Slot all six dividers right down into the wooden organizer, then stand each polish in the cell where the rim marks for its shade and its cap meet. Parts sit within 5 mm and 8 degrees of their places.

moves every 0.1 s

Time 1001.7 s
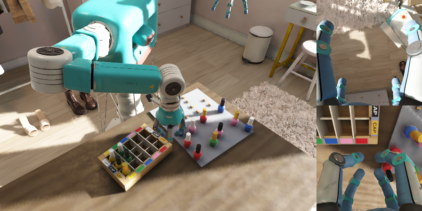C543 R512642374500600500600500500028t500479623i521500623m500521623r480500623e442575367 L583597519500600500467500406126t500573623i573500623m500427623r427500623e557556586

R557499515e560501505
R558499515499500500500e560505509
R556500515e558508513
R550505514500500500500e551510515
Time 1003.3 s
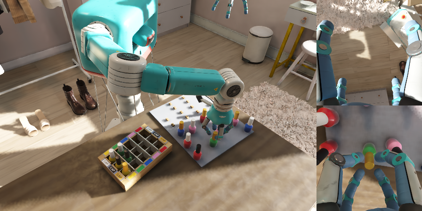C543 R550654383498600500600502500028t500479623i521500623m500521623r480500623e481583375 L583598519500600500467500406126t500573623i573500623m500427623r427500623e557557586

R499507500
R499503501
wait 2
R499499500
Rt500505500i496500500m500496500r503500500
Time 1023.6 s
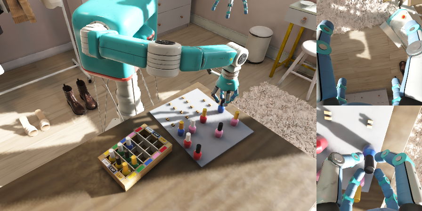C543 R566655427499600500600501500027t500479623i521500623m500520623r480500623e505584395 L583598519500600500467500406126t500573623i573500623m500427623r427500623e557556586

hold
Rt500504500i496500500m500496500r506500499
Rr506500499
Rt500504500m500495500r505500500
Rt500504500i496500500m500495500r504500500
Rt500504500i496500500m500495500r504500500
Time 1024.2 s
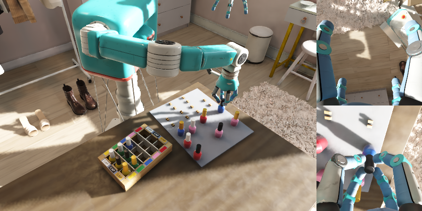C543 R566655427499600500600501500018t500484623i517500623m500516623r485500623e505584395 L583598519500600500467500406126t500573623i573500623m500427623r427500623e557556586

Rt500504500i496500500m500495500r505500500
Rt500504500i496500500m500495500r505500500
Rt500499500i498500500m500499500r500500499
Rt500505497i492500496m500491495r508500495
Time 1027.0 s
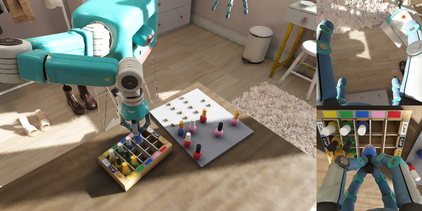C543 R481638373499600500600501500010t500488622i513500622m500511622r489500622e412572375 L583597519500600500467500406126t500573623i573500623m500427623r427500623e557557586

R488519491e493505502
R497512498
hold
R499500500
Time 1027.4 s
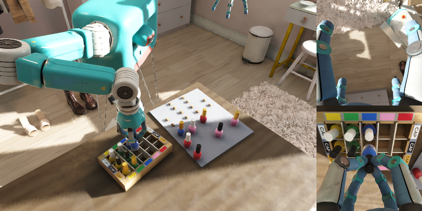C543 R479643372499600500600501501010t500488622i513500622m500511622r489500622e410573376 L583597519500600500467500406126t500573623i573500623m500427623r427500623e557556586

hold
hold
R500501500
R500503500
R500506499501500500500
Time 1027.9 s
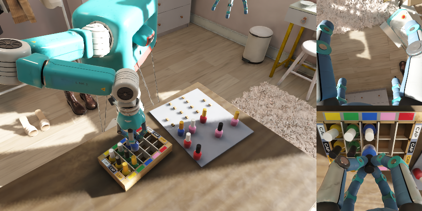C543 R479644372499600500600501501010t500488622i513500622m500511622r489500622e410573376 L583597519500600500467500406126t500573623i573500623m500427623r427500623e557557586

R500508499
R500511500
R500513501
R499514501
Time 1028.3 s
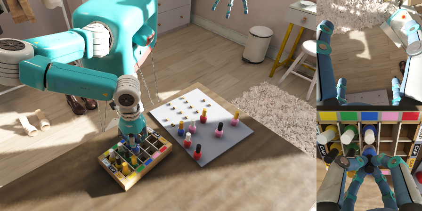C543 R480649372499600501600501501010t500488622i513500622m500511622r489500622e412573375 L583597519500600500467500406126t500573623i573500623m500427623r427500623e557556586

R499514500
R499511500
R499507500
R499503501
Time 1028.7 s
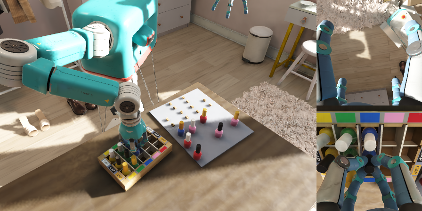C543 R480654372499600501600501501010t500488622i513500622m500511622r489500622e414573374 L583597519500600500467500406126t500573623i573500623m500427623r427500623e557556586

Ri483499490r517499491
Ri483499490r517499491
Ri483499490r517499490
Rt500508496i489499494m500489494r511499494
R500499500t500503498i496500498m500496498r504500498
Rt500499500i501500500m500501500r499500500
Rt500498500i502500500m500502500r498500500
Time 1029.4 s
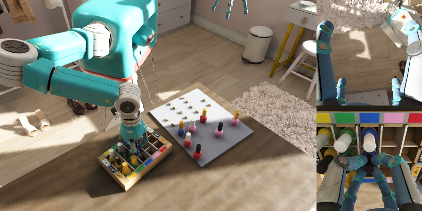C543 R480655372499600501600501501014t500486623i515500623m500513623r487500623e414573374 L583597519500600500467500406126t500573623i573500623m500427623r427500623e557556586

Rt500497500i503500500m500503500r497500500
Rt500496500i504500500m500504500r496500500
Rt500494500i505500500m500507500r493500500
Rt500496500
hold
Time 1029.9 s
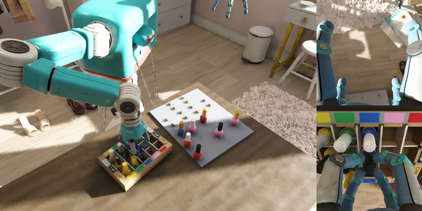C543 R480655372499600501600501501024t500480623i519500622m500519623r482500623e414573374 L583597519500600500467500406126t500573623i573500623m500427623r427500623e557557586

Ri502500501
R499498500t500499501
R499493500
R500487501
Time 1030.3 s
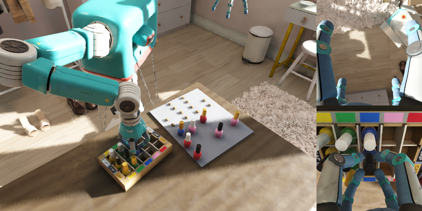C543 R480653372499600501600501501028t500479623i521500623m500521623r480500623e413573374 L583597519500600500467501406126t500573623i573500623m500427623r427500623e557557586

R504479504
R511474508500502500500
R524476516500504500500
R538482525500505500500
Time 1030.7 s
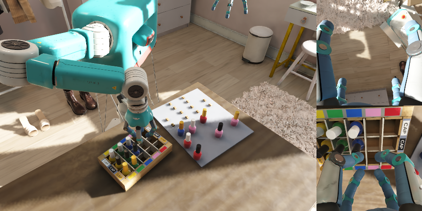C543 R487644377499600501600501497028t500479623i521500623m500521623r480500623e416573373 L583597519500600500467501406126t500573623i573500623m500427623r427500623e557556586

R545490529499505500500
R548495530499505500500
R548498531500506500500
R547501531500506500500e557497498
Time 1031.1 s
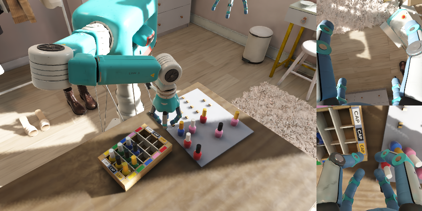C543 R509642389499600500599501488028t500479623i521500623m500521623r480500623e440572368 L583597519500600500467501406126t500573623i573500623m500427623r427500623e557556586

R541505527500505499500
R532509521500504499500
R518512512
R507511505500501500500
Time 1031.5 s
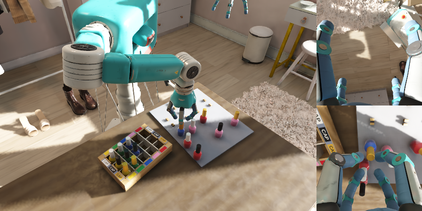C543 R521647396499600500599501484028t500479623i521500623m500521623r480500623e458573369 L583598519500600500467500406126t500573623i573500623m500427623r427500623e557557586

R501506502
hold
hold
hold
R499503500
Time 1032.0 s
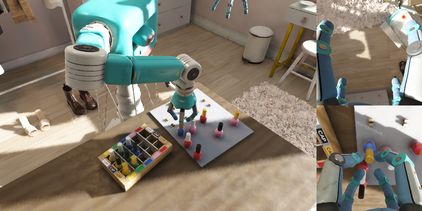C543 R521648396499600499599501483028t500479623i521500623m500521623r480500623e459573369 L583597519500600500467500406126t500573623i573500623m500427623r427500623e557557586

R499508500
R499511500
R499511500
R499509500
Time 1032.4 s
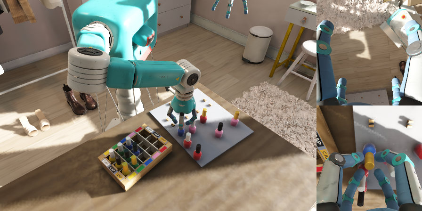C543 R521653396499600499599501483028t500479623i521500623m500521623r480500623e460575369 L583598519500600500467500406126t500573623i573500623m500427623r427500623e557557586

R499507500
hold
hold
hold
Rt500506500i494500500m500496501r504500501
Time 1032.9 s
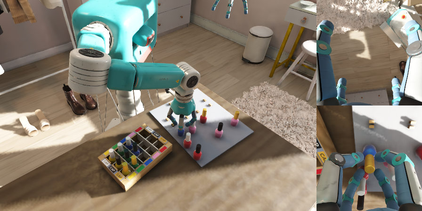C543 R521655396499600499599501483028t500479623i521500623m500521623r480500623e460576369 L583597519500600500467500406126t500573623i573500623m500427623r427500623e557557586

hold
Rt500506500m500495500r505500500
Rt500506500i494500500m500494500r506500500
Rt500506500i494500500m500494500r506500500
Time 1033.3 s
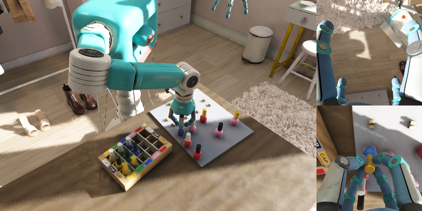C543 R521655396499600499599501483015t500487624i515500624m500515624r485500624e460576369 L583598519500600500467500406126t500573623i573500623m500427623r427500623e557557586

Rt500506500i494500500m500494500r506500500
Rt500501499i498500499m500498499r506500499
Rt500505497i492500496m500492496r507500496
R500500500t500511493i484500490m500483490r515500491
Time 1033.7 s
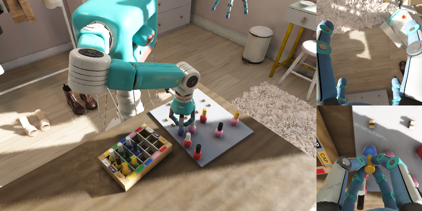C543 R521655396499600499599501483012t500488624i513500624m500514624r488500624e460576369 L583598519500600500467500406126t500573623i573500623m500427623r427500623e557557586

Rt500516491i478500487m500478487r520500487
R499495501t500512493i482500490m500482490r516500490
R499489501
R496479497500499500500r516500491
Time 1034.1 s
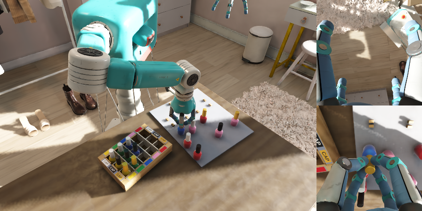C543 R521652396499600500599501483010t500489623i512500623m500513623r488500623e460576369 L583598519500600500467500406126t500573623i573500623m500427623r427500623e557557586

R490468491500498500500
R478467481500496500500
R464474468500495500500
R454484459500494500500
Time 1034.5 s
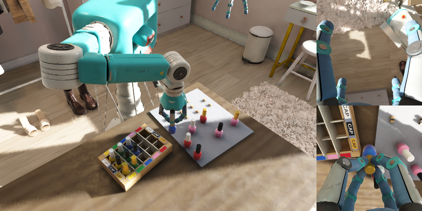C543 R509640386499600500599501490010t500489623i512500623m500513623r488500623e445572368 L583598519500600500467500406126t500573623i573500623m500427623r427500623e557557586

R451492456500493500500
R453498457500493500500
R457501460500494500500
R467504470500496500500
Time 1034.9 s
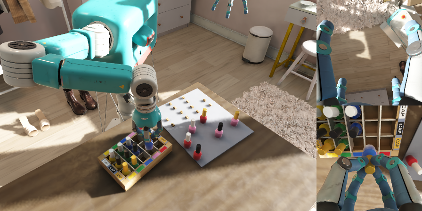C543 R489640369499600500600501499010t500489623i512500623m500513623r488500623e421572372 L583597519500600500467500406126t500573623i573500623m500427623r427500623e557557586

R480508482499498501500
R491507492499499501500
hold
hold
hold
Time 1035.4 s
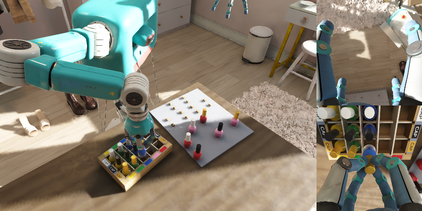C543 R486643366498600500600502500010t500489623i512500623m500513623r488500623e417572373 L583597519500600500467500406126t500573623i573500623m500427623r427500623e557557586

R500499500
hold
R499501500500500499500
R498503500501500498500
R498506500501500498500
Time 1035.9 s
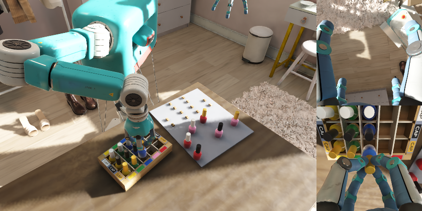C543 R486644366500600500600500500010t500489623i512500623m500513623r488500623e417572373 L583597519500600500467500406126t500573623i573500623m500427623r427500623e557557586

R499508500
R500511500
R500513500
R499514500
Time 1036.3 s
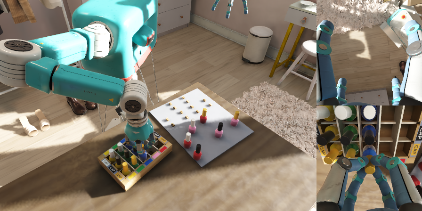C543 R486649365501600500600499500010t500489623i512500623m500513623r488500623e417573373 L583597519500600500467500406126t500573623i573500623m500427623r427500623e557557586

R499514501
R500511501
R499507500
R499503500
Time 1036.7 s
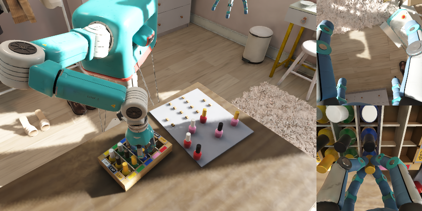C543 R486654365501600500600499500010t500489623i512500623m500513623r488500623e419573372 L583598519500600500467500406126t500573623i573500623m500427623r427500623e557557586

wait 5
R500499500
hold
hold
Rt500508496i487500493m501486493r512500494
Rt500503499i495500498m500495498r504500498
Rt500499500i501500500m500501500r499500500
Rt500498500i502500500m500502500r498500500
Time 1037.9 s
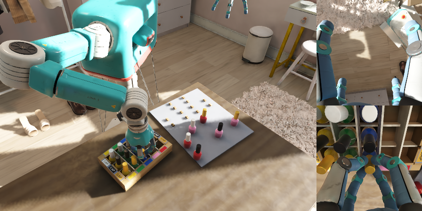C543 R486654365501600500600499500014t500487623i514500624m500515624r486500623e419573372 L583597519500600500467500406126t500573623i573500623m500427623r427500623e557557586

Rt500497500i503500500m500503500r497500500
Rt500496500i504500500m500504500r496500500
Rt500492500i507500500m500507500r493500500
Rt500494500m500505500
Ri504500500r496500500
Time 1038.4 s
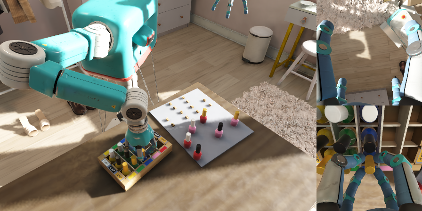C543 R486655365501600500600499500026t500481623i519500624m500520624r481500623e419573372 L583597519500600500467500406126t500573623i573500623m500427623r427500623e557557586

hold
hold
R500493501
R501485502
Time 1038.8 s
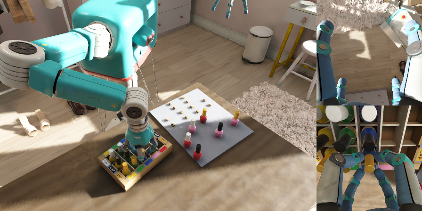C543 R486653366501600500600499500028t500480623i521500624m500521624r479500623e419573372 L583597519500600500467501406126t500573623i573500623m500427623r427500623e557557586

R507476506
R516472513
R530477524
R542485533
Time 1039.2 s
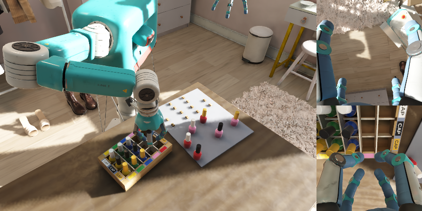C543 R496643373501600500600499500028t500480623i521500624m500521624r479500623e423573371 L583597519500600500467501406126t500573623i573500623m500427623r427500623e557557586

R549492538500500501500e554498491
R550497539e561495496
R550498539
R548500539500500500500
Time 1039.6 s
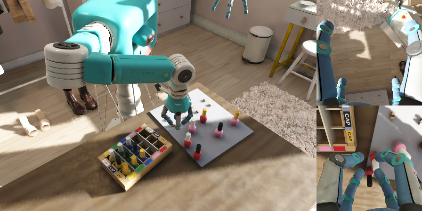C543 R518642389500600500600500500028t500480623i521500624m500521624r479500623e448572368 L583597519500600500467501406126t500573623i573500623m500427623r427500623e557557586

R544505535
R537509529500500500500
R522511518
R509512508
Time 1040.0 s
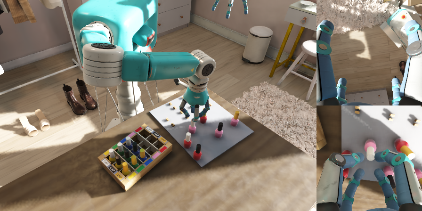C543 R532647399499600500600501500028t500480623i521500624m500521624r479500623e468574371 L583598519500600500467500406126t500573623i573500623m500427623r427500623e557557586

R502508502
hold
hold
hold
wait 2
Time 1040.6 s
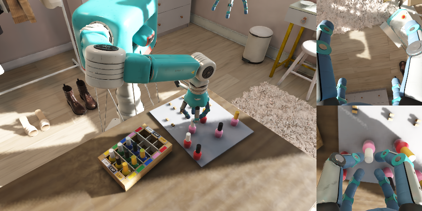C543 R533649399499600500600501500028t500480623i521500624m500521624r479500623e470575372 L583597519500600500467500406126t500573623i573500623m500427623r427500623e557557586

R498498500
hold
hold
hold
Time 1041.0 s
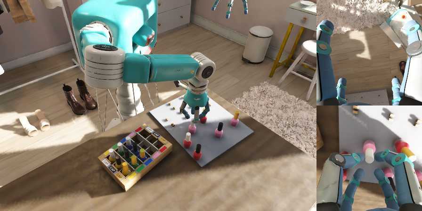C543 R532648399500600500600500500028t500480623i521500624m500521624r479500623e469575371 L583597519500600500467500406126t500573623i573500623m500427623r427500623e557557586

R499506501
R499513500
R499515500e505503501
R500512500
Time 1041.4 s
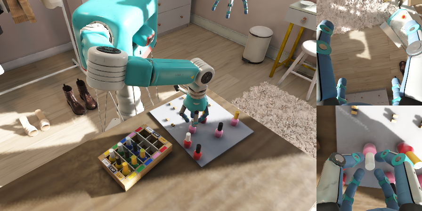C543 R532654399499600500600501500028t500480623i521500624m500521624r479500623e470576372 L583597519500600500467500406126t500573623i573500623m500427623r427500623e557556586

R500506501
hold
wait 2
Rt500506500i494500500m500494500r506500500
hold
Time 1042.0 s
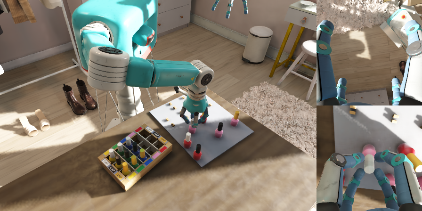C543 R532655399499600500600501500024t500482624i519500624m500519624r481500624e471576372 L583598519500600500467500406126t500573623i573500623m500427623r427500623e557556586

Rt500506500i494500500m500493500
Rt500506499i493500499m500493499r506500499
Rt500506499i493500499m500493499r506500499
Rt500506500m500493500r505500500
